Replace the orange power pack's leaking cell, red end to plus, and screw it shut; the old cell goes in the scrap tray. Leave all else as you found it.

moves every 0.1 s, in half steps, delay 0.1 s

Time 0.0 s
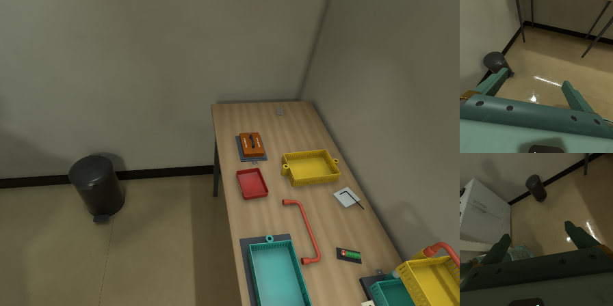C547 R397675239471560574595529513110e361637147 L250677330570561537533518407110e147610309

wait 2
B501500500
B502500500
R500500500 L500500500 B504500500
B505500499
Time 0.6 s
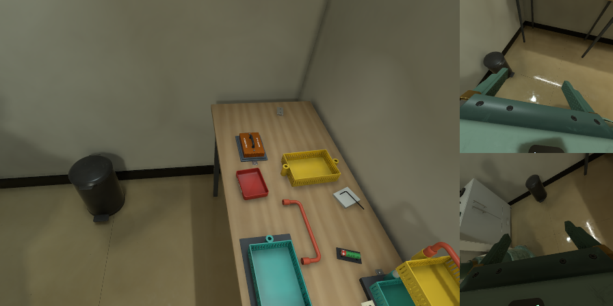C547 R397675240471560574595529513110e362637147 L250677330570561537533518407110e148610309

B506499499
B506499499
B508500499
B509500499
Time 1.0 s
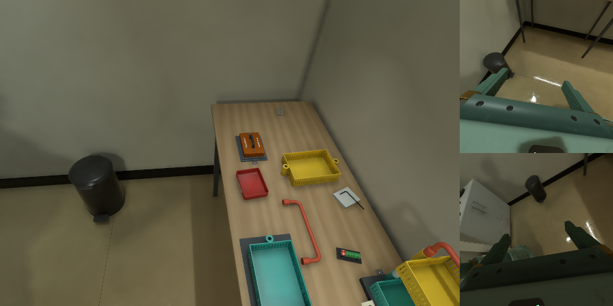C547 R399676241471560574595529513110e363637149 L252677332570561537533518407110e149610311

B510499499
B511499499
B512499498
B513499498
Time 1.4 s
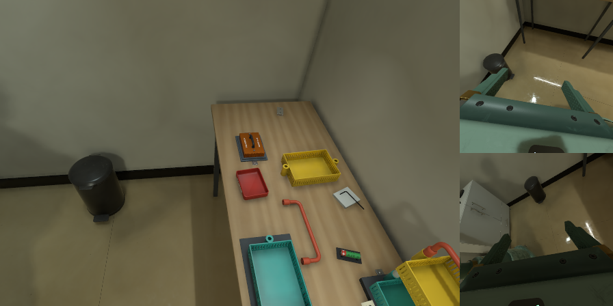C547 R402675244472560575595529512110e366637152 L256677336570561537533518407110e153610314

B515499498
B516500499
B516500498
B517499498
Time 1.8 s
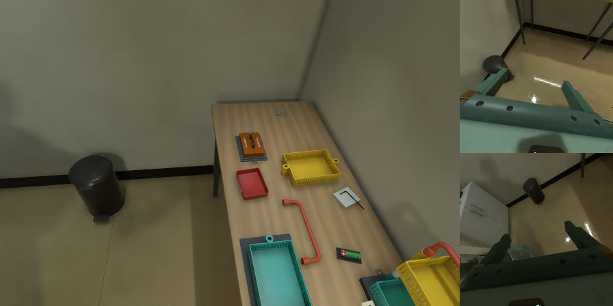C547 R406676248472560575595529512110e370637156 L261677341570561536532518407110e157610320

B518498498
B519499498
B520499497
B521499497
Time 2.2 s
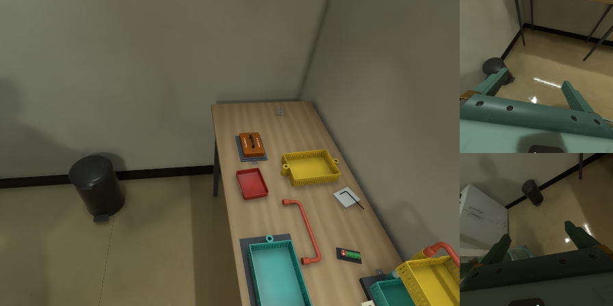C547 R412676253472560575595529511110e374637161 L267677347571561536532518407110e163610326

B523499497
B524499498
B524498497
B524498497
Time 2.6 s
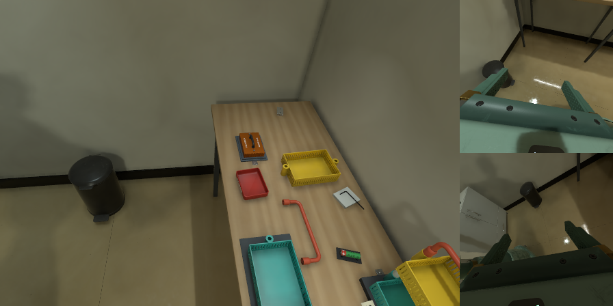C547 R419676260473560575595529510110e380637168 L274677354571561535531518407110e170610334

B526498497
B527499497
B527499497
B527498497
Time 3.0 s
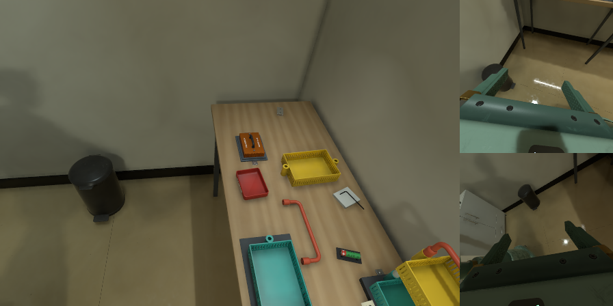C547 R427676266474560575595529510110e387637175 L283677363571561535530518406110e179610344

B529498496
B530498496
B530498496
B531498497
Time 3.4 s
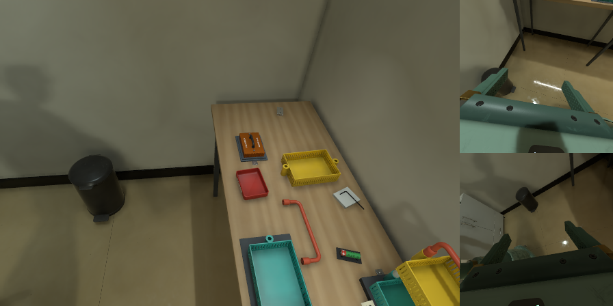C547 R436675274475560576595529508110e395637182 L293677372572561534529518406110e188610354

B531498497
B532498496
B532498496
B533498496
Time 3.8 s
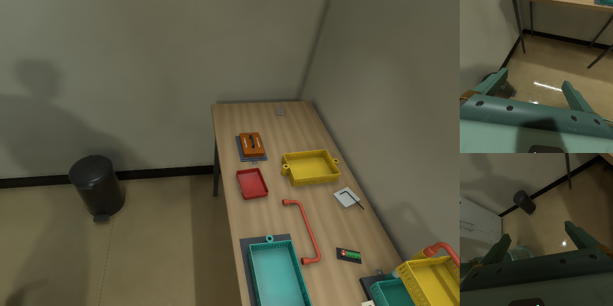C547 R445675282476560576595529507110e403637191 L304677381572561533528518406110e199610365

B534498496
B534498496
B534498496
B535498496
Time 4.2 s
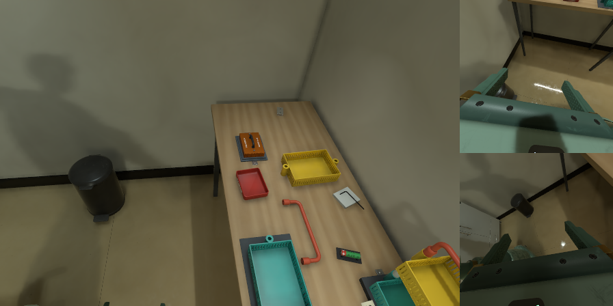C547 R456676291476560576595529506110e413637200 L316677392572561532527518405110e210610376

B536498496
B536498495
B536498495
B536498496
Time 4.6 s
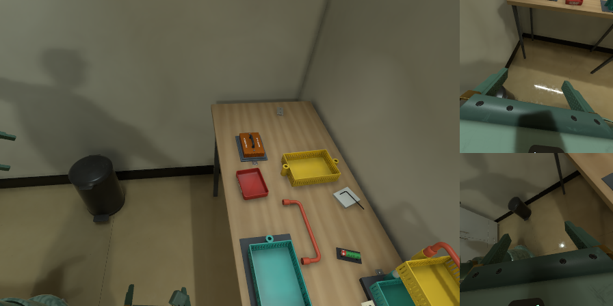C547 R467676300477560576595529505110e423637210 L328677403573561531525518405110e222610388

B536498496
B537497496
B537497495
B537498495
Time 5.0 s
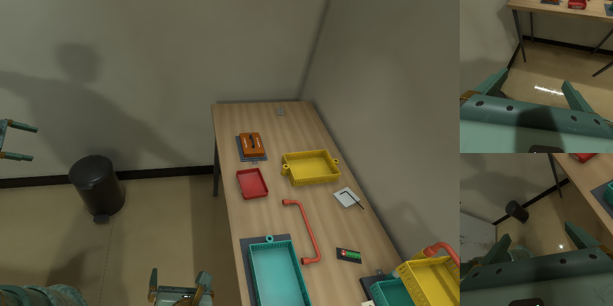C547 R479675309478560577596529504110e433637220 L341677414573561530524518405110e235610401

B537498495
B537498496
B538498496
B537498496
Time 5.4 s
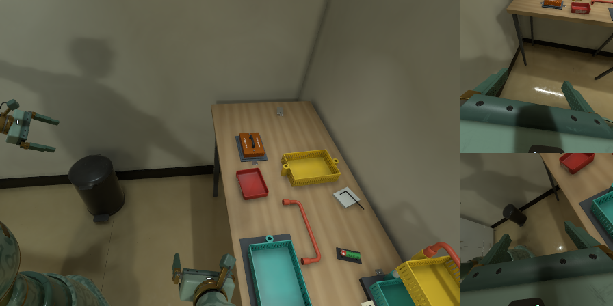C547 R490675318480560577596529502110e444637229 L354677425574561529523518404110e249610413

B538497495
B538497495
B537498496
B536498496
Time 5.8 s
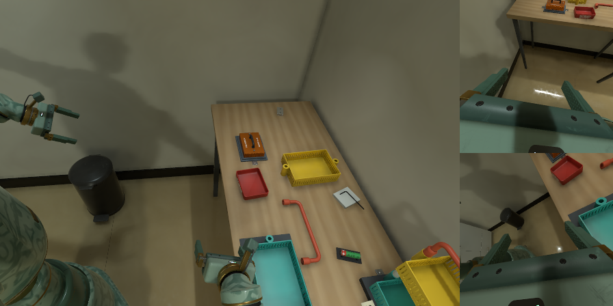C547 R503676327481560577596529501110e455637239 L368677436574561528521518404110e262610426

B537498496
B537498495
B537498495
B536498496
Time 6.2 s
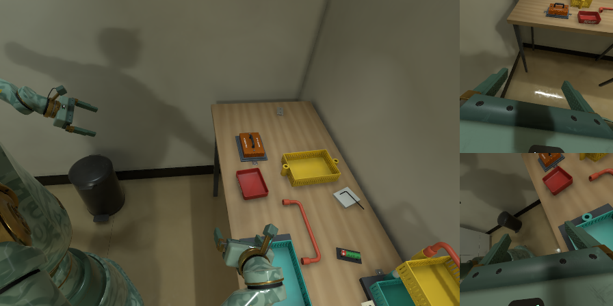C547 R515676336482560578596529500110e466637249 L382677446574561527520518404110e276610438

B536498496
B535498496
B536498496
B536497496
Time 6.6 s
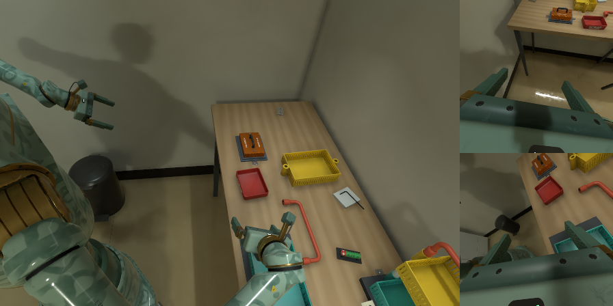C547 R526675344483560578596529499110e476637258 L395677456575561526519518404110e289610449

B535497495
B534498496
B534498496
B533498496
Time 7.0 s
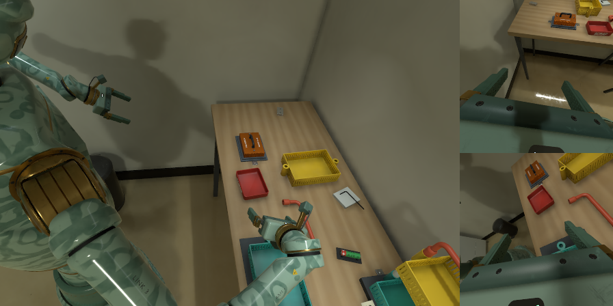C547 R538676352483560578596529497110e487637266 L408677466575561525518518403110e302610460

B532498496
B533498496
B532498496
B531498496
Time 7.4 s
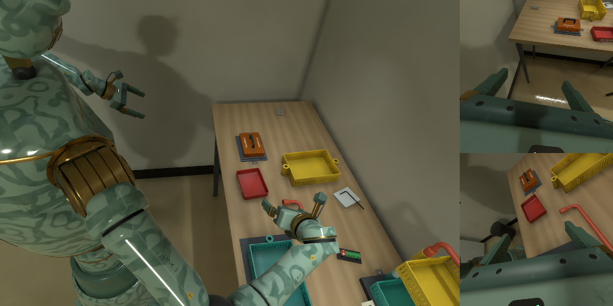C547 R549675359485560578596529496110e497637274 L421677475575561524517518403110e314610470

B530498497
B530499497
B529499497
B528498496
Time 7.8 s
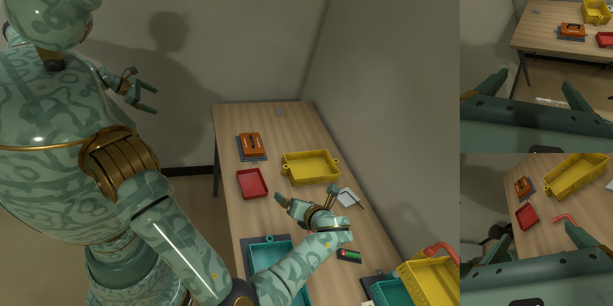C547 R559675366485560578595529495110e507637281 L432677483576561524516518403110e326610479

B527498496
B526498497
B526499497
B525499497
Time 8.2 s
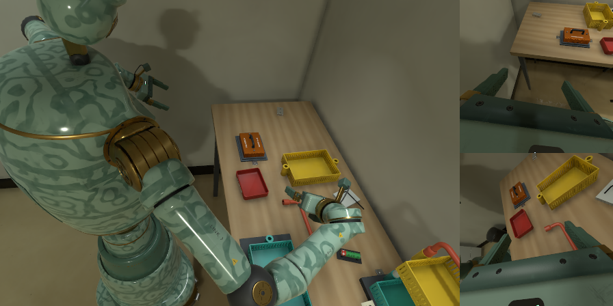C547 R569675372486560579595529494110e515637288 L442677490576561523515518403110e336610488

B524499497
B524498497
B522498497
B521499498
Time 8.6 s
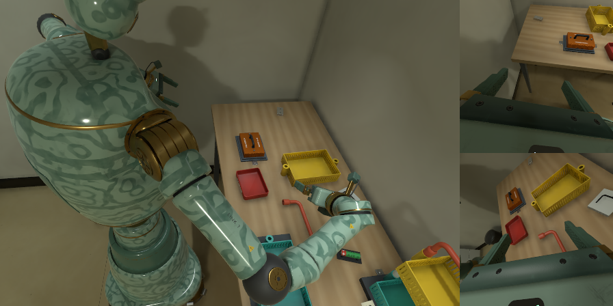C547 R577675377487560579595529493110e523637294 L452677496576561522514518403110e346610495

B521499498
B520499498
B519499498
B517499498
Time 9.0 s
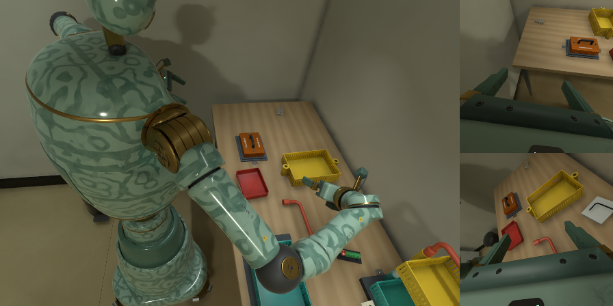C547 R584676382487560579595529493110e529637298 L459677501576561522513518403110e354610501

B516499498
B516499498
B515499498
B514499498
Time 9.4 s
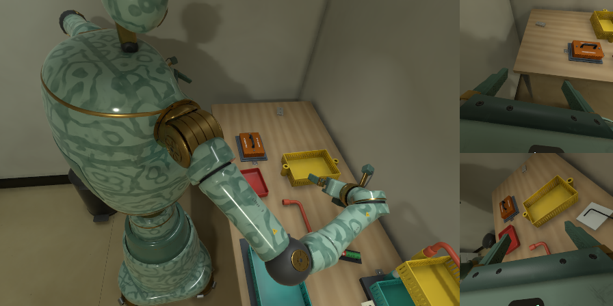C547 R589675385488560579595529492110e534637302 L465677505576561521513518402110e360610506

B512499498
B511499499
B510500499
B509500499
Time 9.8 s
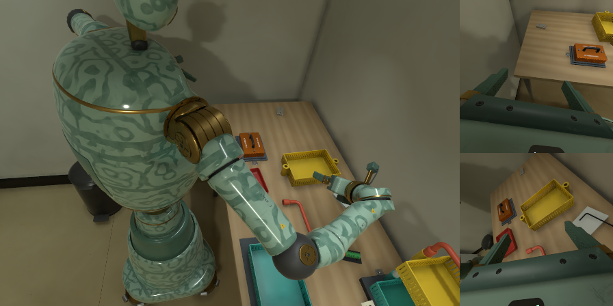C547 R594675387488560579595529492110e539637305 L470677508576561521512518402110e365610509

B508499499
B507499499
B506500499
B505500499
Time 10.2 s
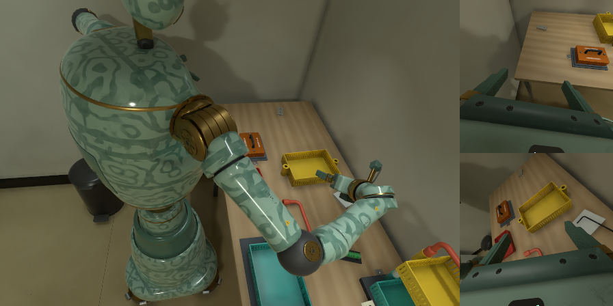C547 R596676389488560579595529491110e541637307 L474677510576561521512518402110e368610512

B504500500
hold
B501500500
hold
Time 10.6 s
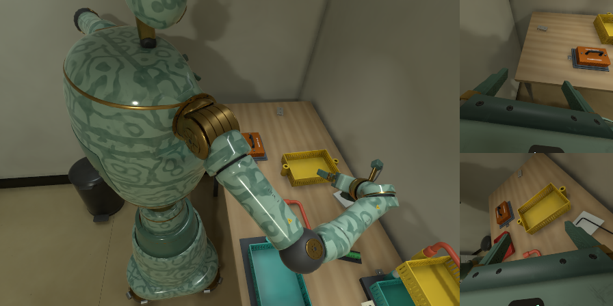C547 R597676390488560579595529491110e542637308 L475677511576561520512518402110e370610513

hold
hold
L517490485498504501500
L536478469496508500500
L555470456495512498500
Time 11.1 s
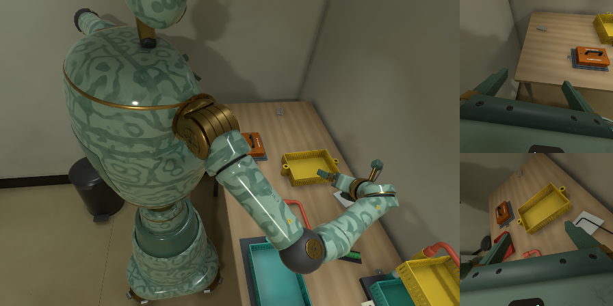C547 R597675390489560579595529491110e542637308 L476676510576561519511518402110e370612513

L565464447495514498500
L573460439493516499500
L571460440491518500500
L571458440491518500500
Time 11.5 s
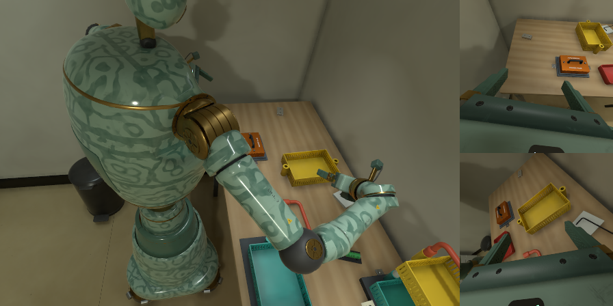C547 R597675390489560579595529491110e542637308 L489669499578562509501513401110e378626514

L571460440493516499500
L571460440493516499500e593554505
L571460440493516499500e598544502
L569458441493516499500e601530503
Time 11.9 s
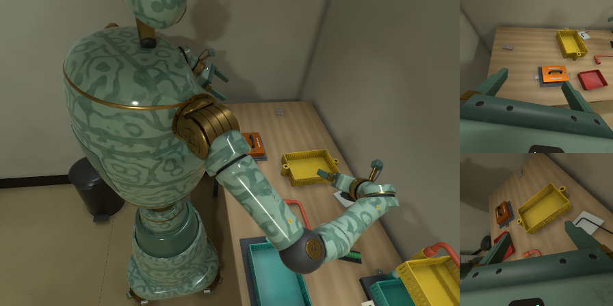C547 R597675390489560579595529491110e542637308 L505661486579562496488508401110e396639516

L569458441493516499500e602520500
L567460441492516497500
L564462443492516497500
L553468453495514498500
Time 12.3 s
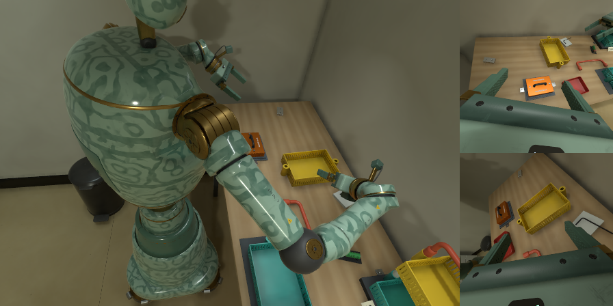C547 R598675390489560579595529491110e542637308 L520653474578560483477503403110e418644516

L538476464495512498500
L520486482
hold
hold
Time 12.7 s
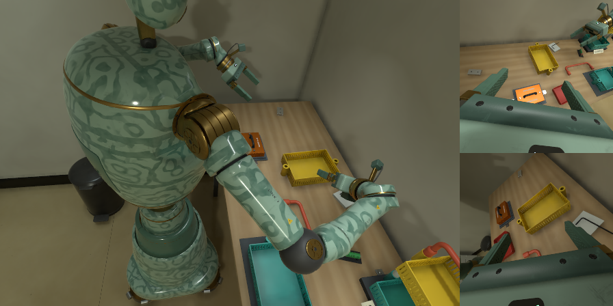C547 R598676389488560579595529491110e542637308 L529648466577559475469500405110e430643515

hold
hold
hold
B501501494
B502504482
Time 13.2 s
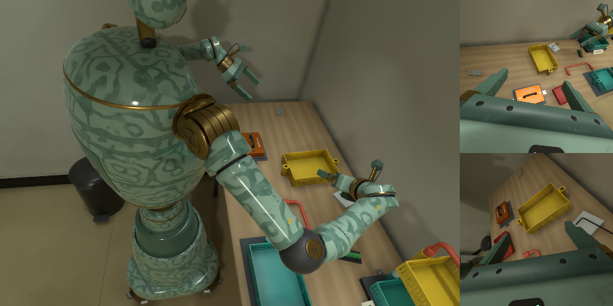C547 R597675389489560579595529491110e542637308 L529648466577559475469500405110e430643515

B502506469
B503509458
B505511448
B506512439
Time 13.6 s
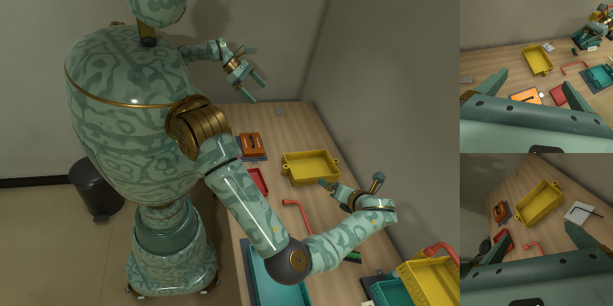C547 R595675377497560580594529482110e534637302 L535648460574559467459500409110e439643518

B506513432
B506515427
B507516424
B507516422
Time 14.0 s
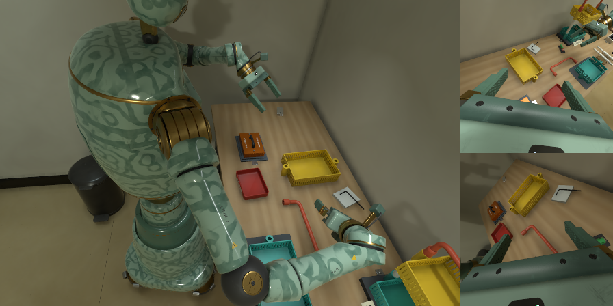C547 R586676352513560579588529463110e512637293 L545648447565559452441500419110e462643523

B507515423
B507514429
B506514434
B505512441
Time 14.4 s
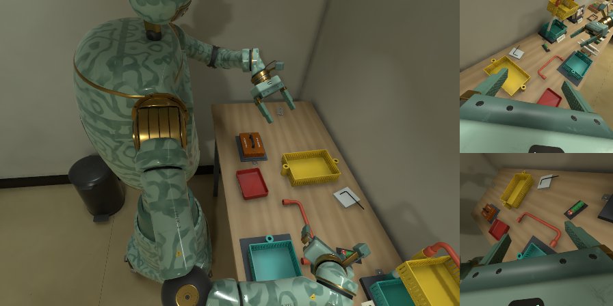C547 R572676329531560574577529444110e485637287 L552648430553559439425500434110e489643522

B504510451
B504508461
B503506472
B501503486
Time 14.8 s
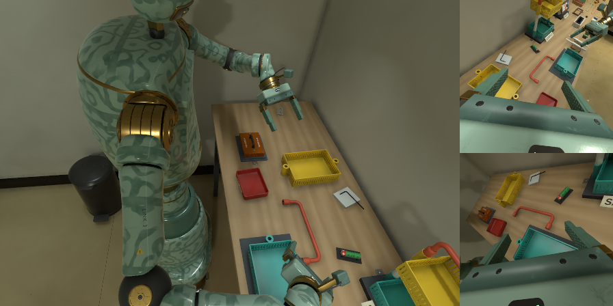C547 R560675316541560569569529434110e467637287 L555648419544559432416500446110e507643519

hold
hold
hold
hold
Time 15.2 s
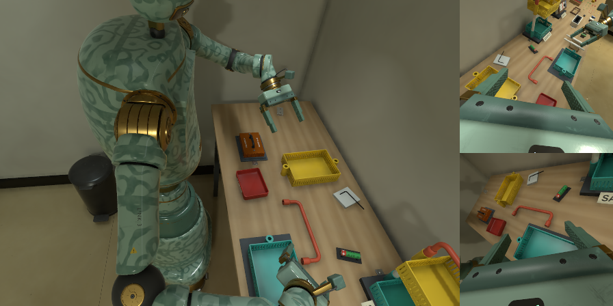C547 R559675315542560568568529433110e464637287 L555648418543559431415500447110e510643518

hold
hold
L492514511512504501494
L486530522525510501482
L478544533534516502500
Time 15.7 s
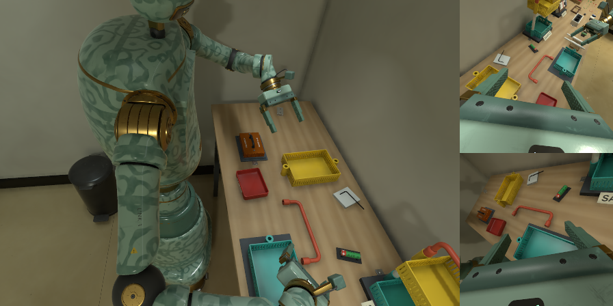C547 R559675315541560568568529433110e464637287 L554649419542561433415501448107e510642519

L472556540541520503488
L470562545545522505500
L470564548545524507488
L470564548544526508500
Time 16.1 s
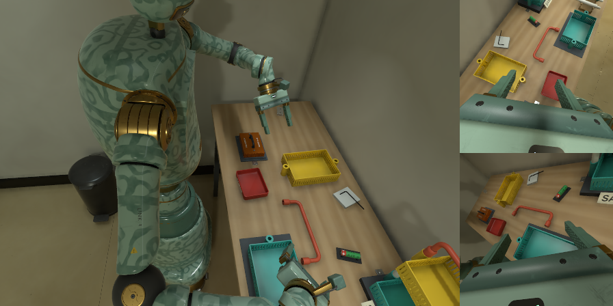C547 R559675315541560568568529433110e464637287 L549660427532579448408513462080e512637522

L468564549542526509488
L466562549541526512500
L466562549540528514489
L470558548538528515500e511498486
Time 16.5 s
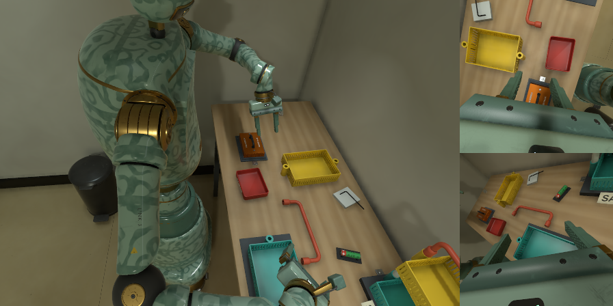C547 R559675315541560568568529433110e464637287 L542674438518594471402515485056e513633522

L472552544536528516495e514500482
L477540535532524516500e516496482
L483526526524518513500
L491514513512510507500
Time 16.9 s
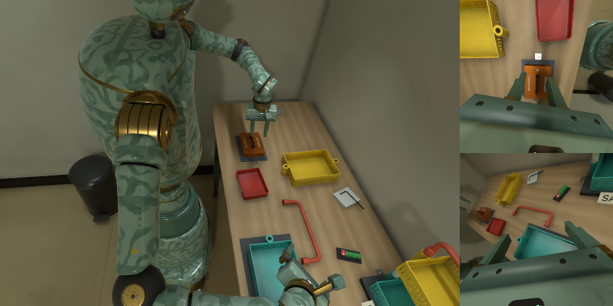C547 R559675315541560568568529433110e464637287 L536685447503600494400504508041e516633520

hold
hold
hold
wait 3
L501518502502500499493
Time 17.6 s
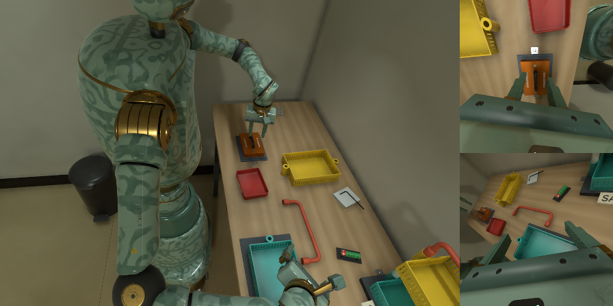C547 R559675315541560568568529433110e464637287 L535687449500600500401500513041e516632518

L502536504502498499482
L502552504
L502560504498496501495
L502552504
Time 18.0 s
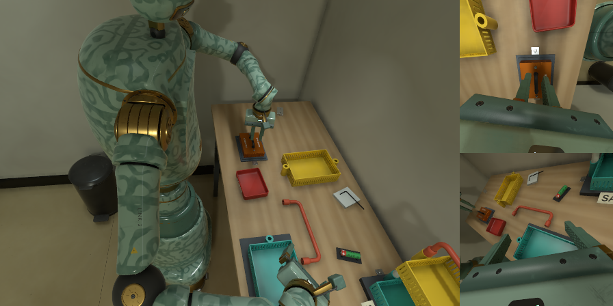C547 R559675315541560568568529433110e464637287 L536694449500600500401500512023e515636518

L502538504499498498500
L501520502
hold
hold
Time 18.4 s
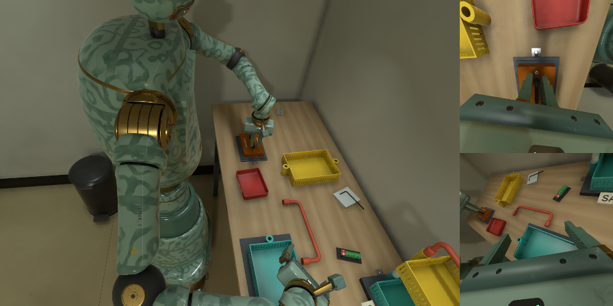C547 R559675315541560568568529433110e464637287 L536703450500600500401500510018e512641517

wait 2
L500512500
L500524500
L499526498
L499522498
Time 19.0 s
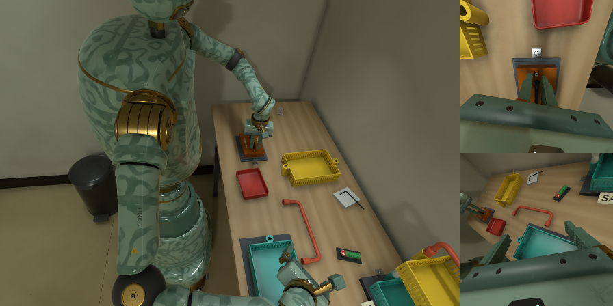C547 R559675315541560568568529433110e464637287 L536705450500600500401500510018e511643517

L499520498
L500514500
L500506500
L500502500500500500483
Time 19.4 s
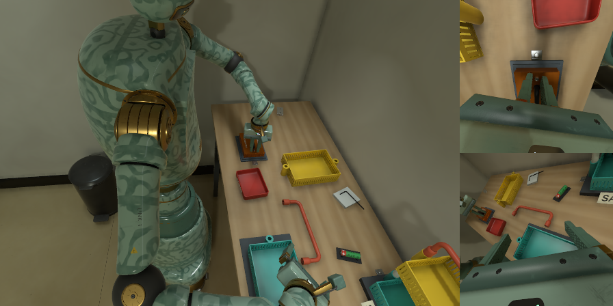C547 R559675315541560568568529433110e464637287 L536710450500600500401500510018e510645516

hold
hold
hold
L500500500500492500500
L500500500500450500500
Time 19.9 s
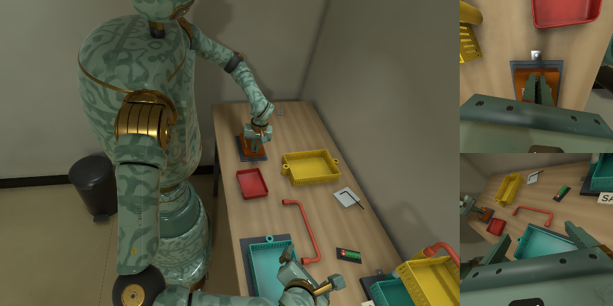C547 R559675315541560568568529433110e464637287 L536710450500600500401500510008e510645516

L500500500501404502500
L500500500501384502500
L500500500498380501500e493508499
L500500500498382501500
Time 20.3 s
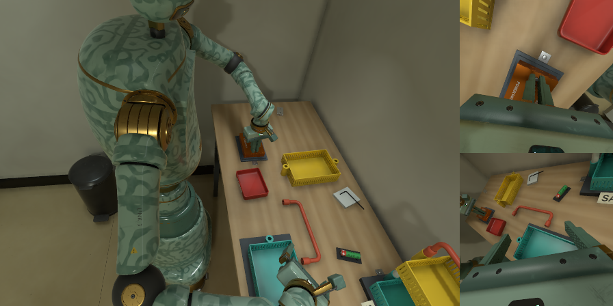C547 R559675315541560568568529433110e464637287 L536710450500600500412500453008e510645515

L500500500501382502500
L500500500501378502500
L498500501501380502500
L498500501498380501500
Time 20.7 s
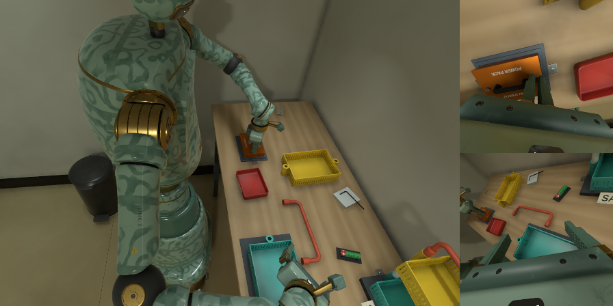C547 R559676315541560568568529433110e464637287 L536710450500600500481500402008e509646515

L498500501499382503500e493510499
L498500501501380502500
L498500501501380502500
L497500499499380503500
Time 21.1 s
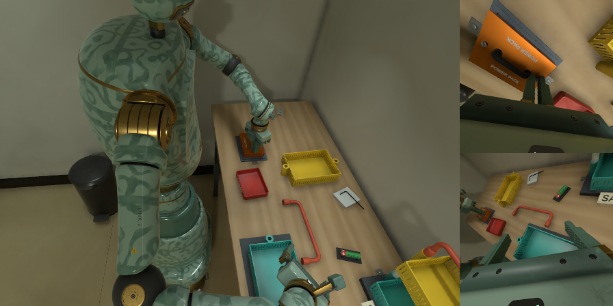C547 R559676315541560568568529433110e464637287 L536710450500600500565500424007e508648515

L497500499499378503500
L500500500501380502500
L500500500501380502500
L500500500499378503500e493510499
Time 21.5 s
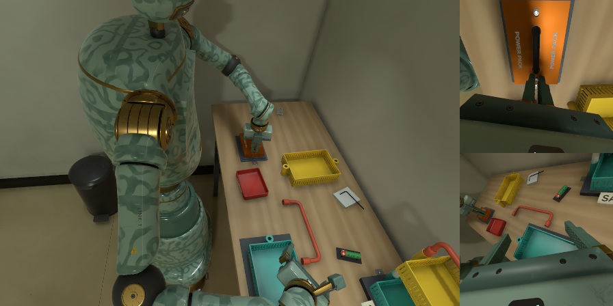C547 R559675315541560568568529433110e464637287 L536710450500600500600500503007e508648515

L498500501498380501500
L500500500498380501500
L500500500499380503500
L498500501499380503500
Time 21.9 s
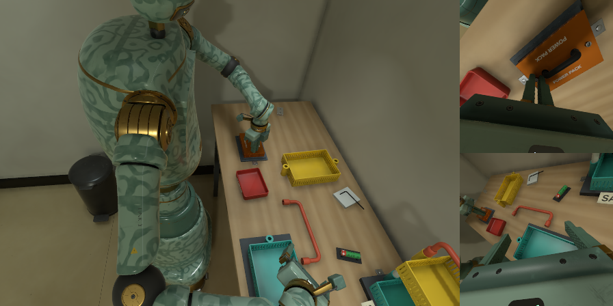C547 R559675315541560568568529433110e464637287 L536710450501600500560500580008e507650515

L498500501501378502500
L498500501501380502500
L498500501499382503500e492510497
L498500501499380503500
